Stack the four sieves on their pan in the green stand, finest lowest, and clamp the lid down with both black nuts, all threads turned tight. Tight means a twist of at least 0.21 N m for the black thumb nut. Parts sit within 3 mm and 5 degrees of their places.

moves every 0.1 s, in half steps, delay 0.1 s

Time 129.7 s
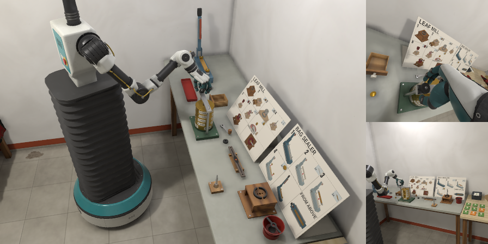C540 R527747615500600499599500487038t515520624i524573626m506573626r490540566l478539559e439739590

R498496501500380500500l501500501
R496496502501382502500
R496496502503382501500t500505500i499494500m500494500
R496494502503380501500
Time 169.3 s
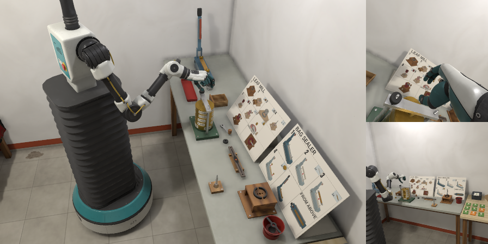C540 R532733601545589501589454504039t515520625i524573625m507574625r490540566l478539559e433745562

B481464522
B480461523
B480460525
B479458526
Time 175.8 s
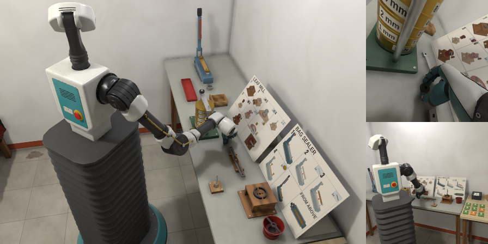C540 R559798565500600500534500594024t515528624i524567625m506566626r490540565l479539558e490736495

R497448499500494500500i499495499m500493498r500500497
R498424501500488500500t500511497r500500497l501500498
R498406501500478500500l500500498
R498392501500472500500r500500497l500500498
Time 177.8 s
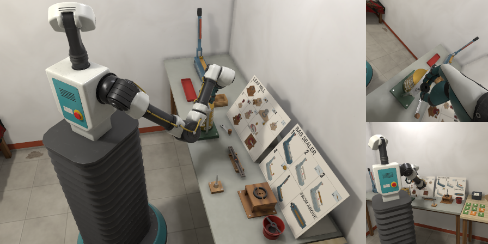C540 R534736578500600500456500590023t515529624i523567625m506566626r490542556l478542551e503724503

hold
R497506499
R495516498
R495526498
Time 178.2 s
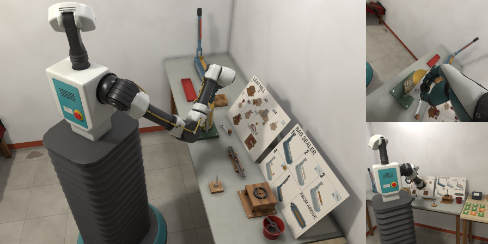C540 R534737578500600500455500590023t515529624i523567625m506566626r490542556l478542551e502724503

R497530497
R497526497
R497518497
R498506501
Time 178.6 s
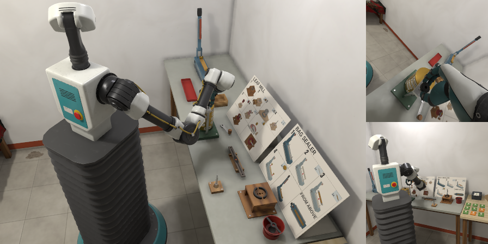C540 R534743578499600500455500590023t515529624i523567625m506566626r490542556l478542551e501726501

R498500501499500498500
hold
hold
R497502499t499512497i500494498m500493497r500501500
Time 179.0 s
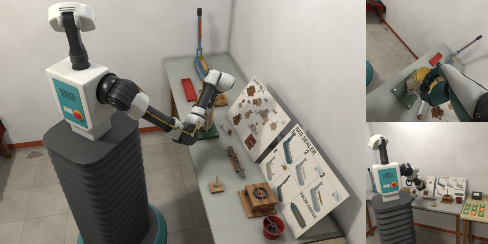C540 R534744578500600500455500590023t515529624i523567625m506566626r490542556l478542551e500726502

R497508499t499513496i500493498m500492497
R497512499t500514496
R497510499500506500500
R496506500500544500500
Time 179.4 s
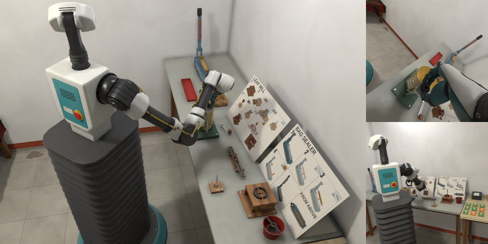C540 R534746578500600500456500590023t514529624i524566625m506566626r490543556l478542551e499727501

R496502500500588500500
R495498498499612498500
R496498500499614498500
R496498502500610500500
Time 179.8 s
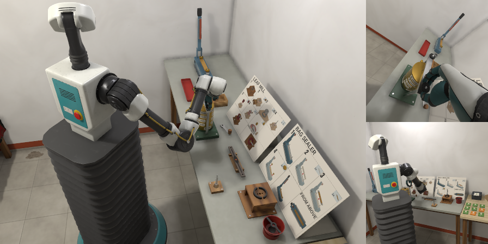C540 R534747578500600500510500600023t513529624i524566625m506566626r490543556l478542551e490736497

R498498501502610499500t503514497
R498498501499608498500
R496498500497610499500
R496498502497614499500
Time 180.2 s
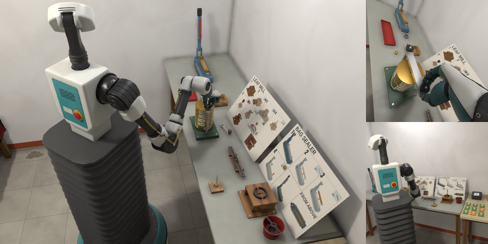C540 R534747578500600501573500568023t514528625i524566625m507565625r490543556l478542551e471742512

R496500502497618499500
R496500502497620499500t502509498i499496499m500495498
R496498502497622499500t500502500i500499500m500499500
R498498501499606498500t500498500i500502500m500502500
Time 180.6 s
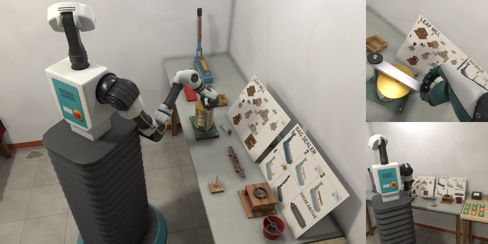C540 R533747578499600500600501496023t514528625i524566625m507566625r490543556l478542551e462738530

R498498501499564498500t500496500i500504500m500504500
Rt501492500i500508500m500507500r500499501l500499501
Rt501493499i500507500r500500503
Rt501496499i499503500r500499504l501498505
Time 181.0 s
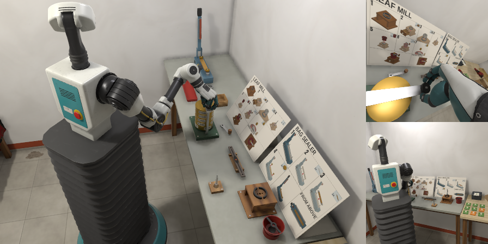C540 R534747578500600500591500458035t514522625i524571625m507571626r490542556l478541551e463735535

R496496500500498500500r500497504l501499504
R498496501500464500500r500498506l501498504
R500496500500420500500t500501500l501498503
R498494496500388500500r500500504l501499503
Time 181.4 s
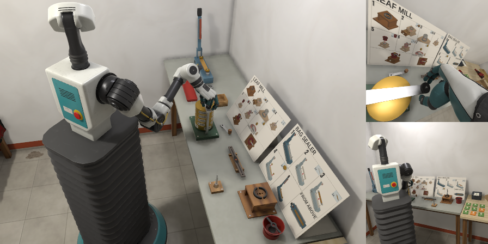C540 R534747578500600500596500472039t515520624i523573625m507574626r490540562l479539556e462738531

R498494496500378500500m500499499l500500502
R497496497500380500500r500500502
R498496501502384499500l500501501
R496496502502388499500
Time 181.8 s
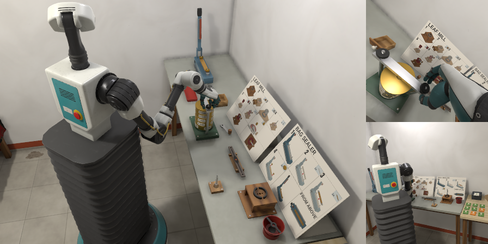C540 R534747578500600499587501549037t515521624i523573625m507573625r490540566l479538559e470742515

R496496502502390499500
R496496500501390502500t500504500i500496500m500496500
R496496500501390502500
R497494499501386502500i500496500m500496500
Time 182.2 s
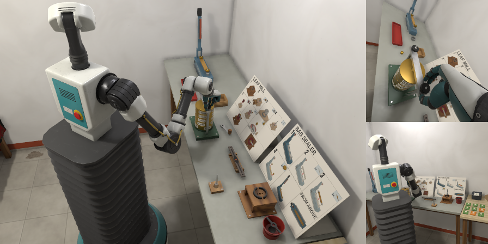C540 R534747578501600499532501595034t515522624i523571625m507571625r490540566l479539559e488736499

R498496501501382502500t500503500i500496500m500496500
R498494501502406504500t500503500i500496500m500496500
R498494501503488503500t500503500i500496500m500496500
R497496499501568502500t500499500i500496500m500501500
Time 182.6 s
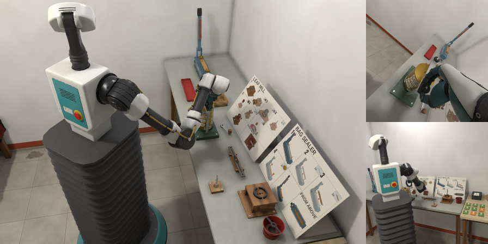C540 R534747578500600499465501594026t515526624i523566625m507566625r490540566l479539559e498729499

R497496497500610500500t500501500i500501500m499500500
R496496500502616499500t501506499i500498499m500498499r500500498l500500499
R498496501501612497500t501510498i499496499m500494499r500500497l500500497
R498498501499610498500t501511498i499495499m500494498l501500497
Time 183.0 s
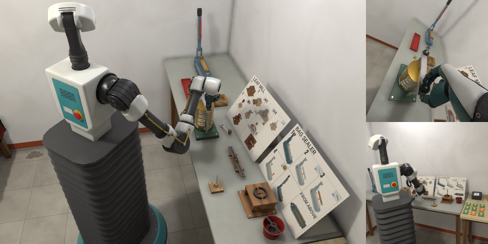C540 R533747578500600500533500594025t515527624i524566625m506567625r490540565l479539559e484739500

R498498501497608499500i499495499m499494498r500500497
R498498501498610501500t501511498i499494499m499494498r500500497l501501498
R498498501497614499500l500500498
R498498501497618499500t501510498i499495499r500500498
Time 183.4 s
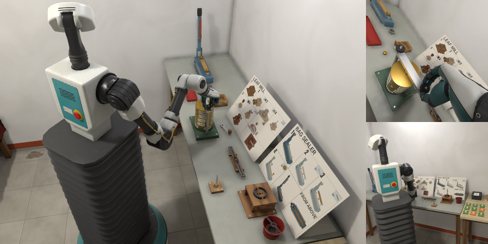C540 R534747578499600501588500547023t515527624i524565625m506565625r490540562l479540555e466742519

R498498501497620499500t501505499i500498499m500498499
R497498499497620499500t500500499i500501500m500501500r500500501l500500501
R497498499497566499500t500498500i500503500m500503500
R497498499497478499500t500496500i500505500m500505500
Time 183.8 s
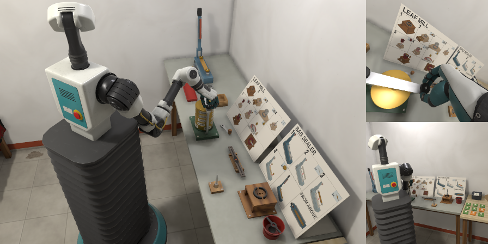C540 R534747578500600500596500471025t514526624i524566625m506566625r490540561l479539555e462736533

R497498499500408500500t501494500i500507500m500507500r500500502l501500502
R497494497500382500500m500505500r500500502l500500502
R497494499502378499500t500497500r500500502l501499502
R498494501502382499500r500500502l500500502
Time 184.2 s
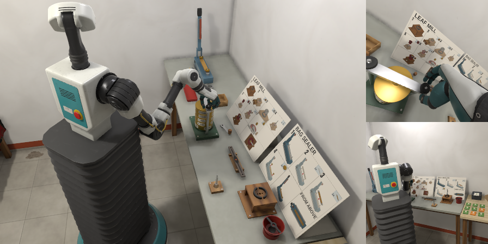C540 R534747578500600499597500526038t515521624i524573625m506573625r490540564l479539557e466742520

R496496502500386500500r500500502
R496496502500388500500t500501500l500500502
R496496502501390502500t500505500i500495500m501495500
R496494500501388502500
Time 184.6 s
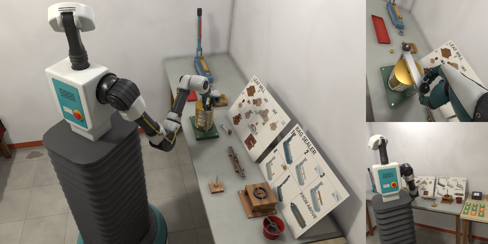C540 R534747578501600499552501585038t515520624i524573625m506573625r490540566l479539559e483739502

R496494500503384501500t500505500i500495500
R496494502503380503500t500504500i500495500m500495500
R496494502503394503500t500504500i500495500m500495500
R496492502503468501500t500504500i500499500
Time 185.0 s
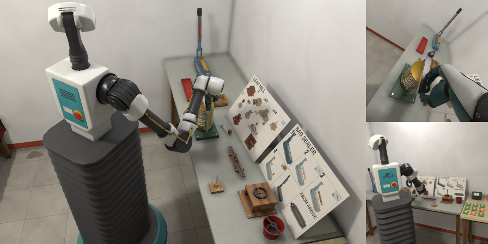C540 R534747578501600499479501598026t515526624i524567626m507567625r490540566l479539560e497729499

R496494500501552502500t500501499i499498499m500499499
R495496498500604500500t500506498i499497499m499499499r500501499l500500499
R496496500502614499500t502511497i499494498m499496498r500500497l501500497
R498494501502614499500m499494498
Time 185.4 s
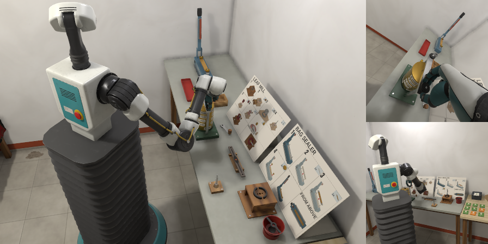C540 R534747578500600499510501599025t514527624i524567625m506567625r490540565l479539559e489736497

R498494501502610499500i499493499m500494498r500500497
R498494501499610498500i499494499r500500497l501500497
R498494501497612499500
R496494502497614499500t501510498r500500497
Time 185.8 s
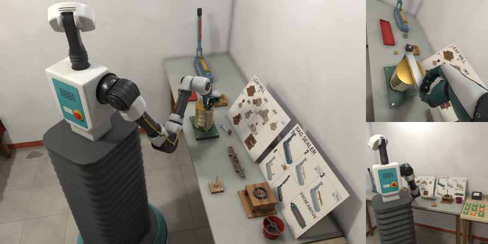C540 R534747578499600501575500566024t515527624i524566626m506565625r490540561l479539555e471742513

R498496501497618499500r500500497l500500498
R498496501497622499500t501506499i499497499m500498499r500500499l500500499
R498494501497624499500t500501500i500499500m500499500r500500501l500500501
R496494502498602496500t500498500i500502500m500502500
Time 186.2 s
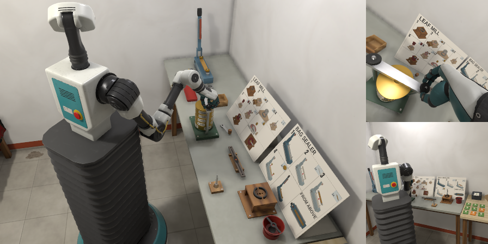C540 R534747578499600501600501493024t515527624i524566626m506565625r491540559l479539553e462738531

R498494501498558496500t501496500i500504500m500504500
Rt501494500i500508500m500507500r500500502l500500501
Rt501494500i500506500m500506500l500500502
Rt500498500r500500502
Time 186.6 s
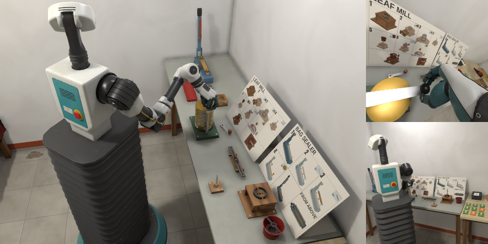C540 R534747578501600500591499458035t515522624i524571626m506571625r491540561l479539555e463735535

R496496500498494501500r500500502l500500502
R496498500499458503500l500500502
R496500500501416502500r499500502
R498498496502386499500l500500502
